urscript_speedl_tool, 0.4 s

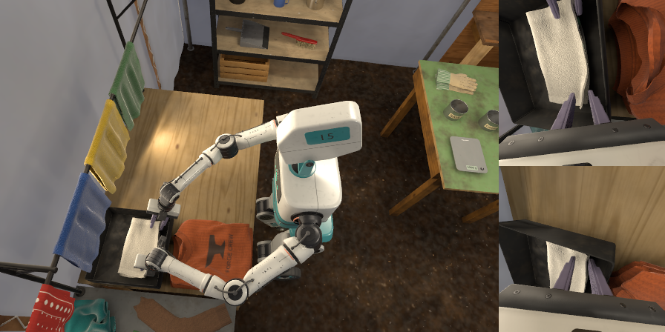R -329 1455 433, -34 91 -24, 94 33 -8, 32. L -344 1455 249, -33 94 3, 94 34 -8, 32. Base. Camera 2304, 5 89 45, 100 -6 0

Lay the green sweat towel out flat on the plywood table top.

speedl(in_tool([-0.016, 0.000, -0.061, -0.03, -0.01, 0.01]), a=5) # right
rq_move(187) # right
speedl(in_tool([0.002, 0.001, -0.060, -0.05, -0.01, 0.00]), a=5) # left
rq_move(188) # left
set_base([0.000, 0.000, 0.000])
